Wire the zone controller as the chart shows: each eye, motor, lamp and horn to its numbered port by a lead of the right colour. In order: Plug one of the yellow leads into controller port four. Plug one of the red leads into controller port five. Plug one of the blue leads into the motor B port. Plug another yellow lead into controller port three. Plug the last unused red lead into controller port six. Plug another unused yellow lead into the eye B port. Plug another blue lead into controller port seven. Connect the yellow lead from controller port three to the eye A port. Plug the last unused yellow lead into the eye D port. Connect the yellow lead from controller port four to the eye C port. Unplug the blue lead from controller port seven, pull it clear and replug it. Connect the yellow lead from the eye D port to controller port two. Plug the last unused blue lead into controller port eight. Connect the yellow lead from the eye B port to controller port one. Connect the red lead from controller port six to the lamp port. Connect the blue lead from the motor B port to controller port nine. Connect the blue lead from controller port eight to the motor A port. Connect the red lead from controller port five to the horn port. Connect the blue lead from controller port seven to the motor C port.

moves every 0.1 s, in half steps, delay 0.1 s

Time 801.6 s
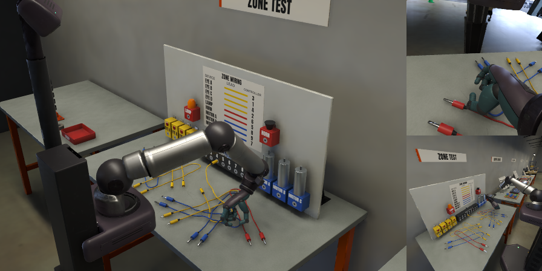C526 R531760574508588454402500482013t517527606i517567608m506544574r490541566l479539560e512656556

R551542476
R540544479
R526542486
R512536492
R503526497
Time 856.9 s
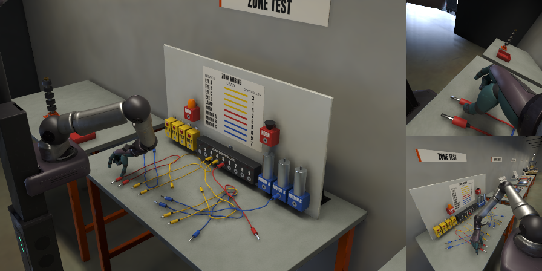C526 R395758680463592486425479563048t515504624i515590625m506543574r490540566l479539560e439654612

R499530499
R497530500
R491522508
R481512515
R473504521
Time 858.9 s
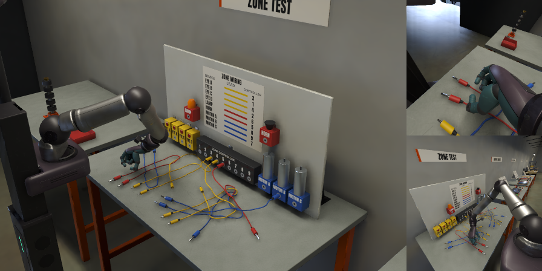C526 R410758681469589467422496562016t516525606i517567608m506543574r490540566l479539560e438649625

R527504494t500502500i500500499m500501500r500500501l501500500
Rt500503499i500497499m500500499r500500499l501500499
Rt500501501i499502501m500500501r500500501l500500501
hold
Ri500502501
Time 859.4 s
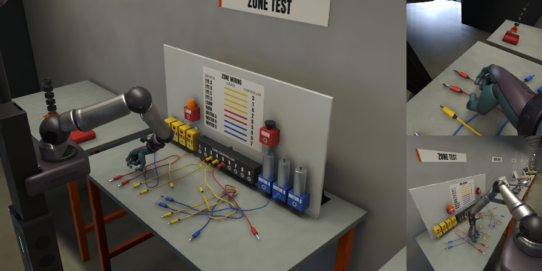C526 R415758680471588463421500562012t517527606i517566607m506543574r490540566l479539559e438650626

hold
R492504491
R479514473
R466524457
R462532447499502499500
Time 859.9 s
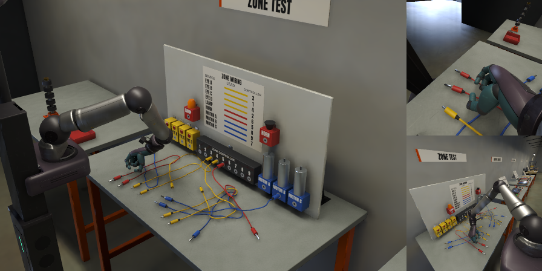C526 R412760677471588463421500562013t517527607i518567608m506543574r490540566l478539560e438650625

R465538452
R472542462
R482540476
R489536485
R494526495
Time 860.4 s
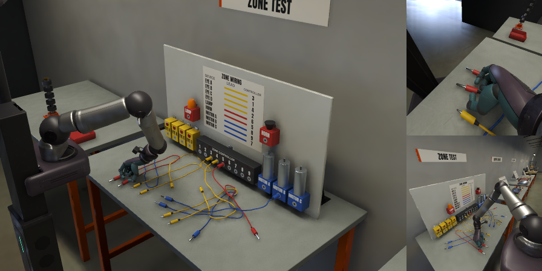C526 R407768669471588463422500563013t517527607i518567608m506543574r490540566l478539560e439653622

hold
hold
hold
Rt500505500i500495500
hold
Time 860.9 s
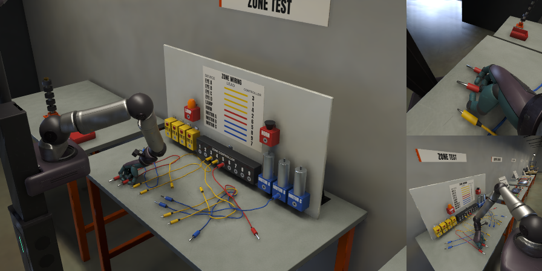C526 R407770669471588463422501562011t517528607i518566608m506543574r490540566l478539560e439655622

Ri500495500
Ri501495500
Ri501495500
Rt500497499i500499499
Rt501502498i501497498m500500499r500500499l501500499
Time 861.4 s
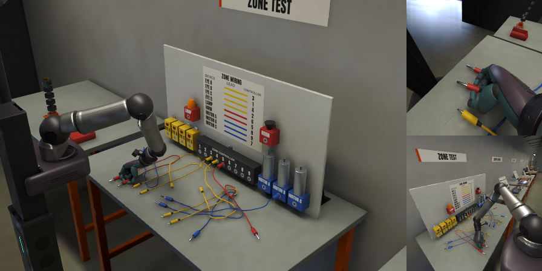C526 R407770669471588463422501562006t517531607i518560608m506543574r490540566l478539560e439655622

Rt501507496i501494496m500500497r500500497l501500497
Rt501509496i501491495
R499500499t501506497i501493496m500500497r500500497l501500497
Rt500504499i501495498m500500497r500500497l501500497
Rt500503499i501496499m500500497r500500497
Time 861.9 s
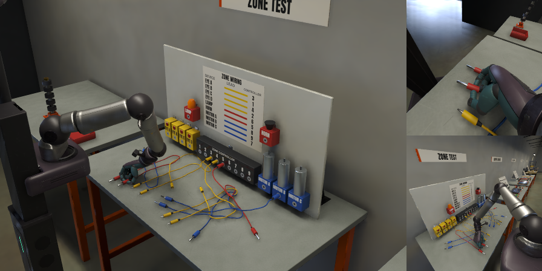C526 R407770669471588463422501562003t518533606i518559607m507544570r490540562l479539556e439655622

Rm500500497r500500497l500500498
R499500499i501495498m500500497r500500497l500500498
Rm500500497l500501498
hold
Rm500501498r500501498l500501499
hold
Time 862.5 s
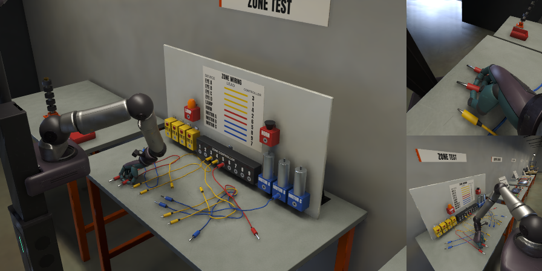C526 R407770669471588463422501562004t518533606i519559608m507544564r490541557l479540552e439655622

hold
R501476499500504500500t500505497i501492496r499502500l500501499
R507452498501510499500t500508496i501489495
R527428497498530496500i502489494m500500499r499502499
R545418495496552496500t500510495i502489494r500501499
R565422493493570496500
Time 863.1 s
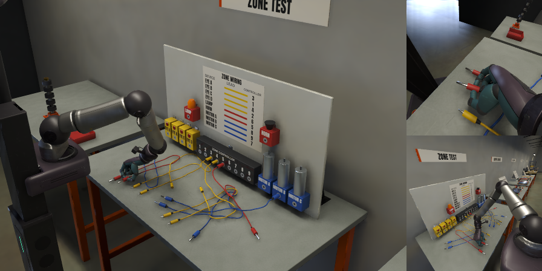C526 R409763669469588466428502570003t517533606i518558608m507545563r490543557l478541551e436646616

R579432493493578496500
R586444494491580495500t502512495i503487493
R589452493490580496500t502510495i503488493l500501500
R589462491491580498500i502489494
R589468491490580499500
